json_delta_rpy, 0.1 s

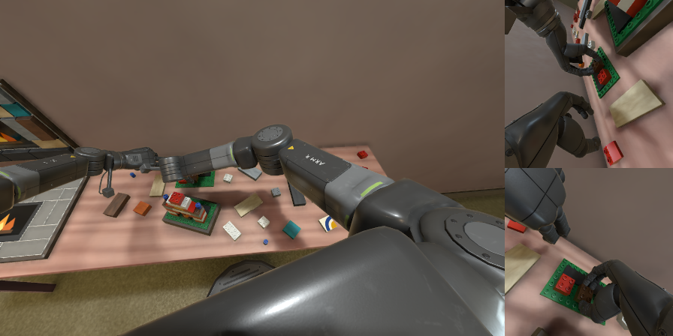R 529 66 39, -1 1 -100, 93 -36 -1, 26, tips 15 25 124, 24 66 125, 6 67 125, -10 43 56, -22 42 51. L 619 203 69, 54 -6 -84, 9 100 -1, 43, tips 14 -18 124, 24 -75 125, 7 -76 126, -10 -41 66, -21 -39 60. Base. Head -20 54. Camera 63 -23 663, 55 -20 -81, -34 -94 0

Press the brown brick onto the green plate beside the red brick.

{"right": {"grip": 0.12}}
